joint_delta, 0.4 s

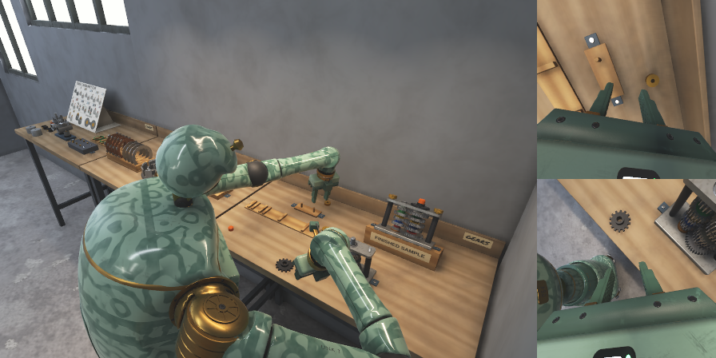R joints 78 32 -75 123 102 -86 -158, 383 4 956, 1 50 -86, 100 0 1, 44. L joints 81 26 -52 40 86 -119 -45, 648 387 912, 0 20 -98, 100 -3 -1, 46. Torso joints 297. Base. Camera 40 -594 1648, 32 81 -49, 93 -37 -2

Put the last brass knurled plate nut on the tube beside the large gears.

L498511479531445547335500 B500500500
